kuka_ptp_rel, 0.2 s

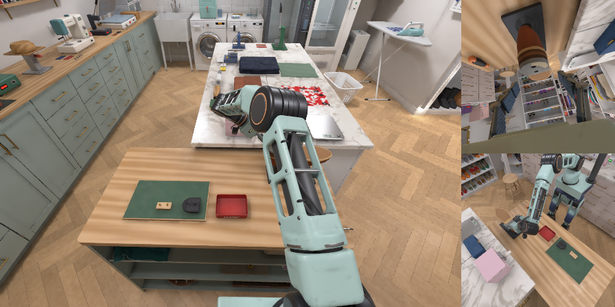R joints -6 62 19 63 -66 89 -49, 646 -50 215, 0 -81 -59, 100 -1 1, 96. Torso joints 444. Base. Camera 2 136 764, 72 1 -69, 2 -100 0

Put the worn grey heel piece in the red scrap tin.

PTP_REL {A1 -0.14, A2 1.03, A3 -0.30, A4 -0.05, A5 -0.10, A6 -0.67, A7 0.77}
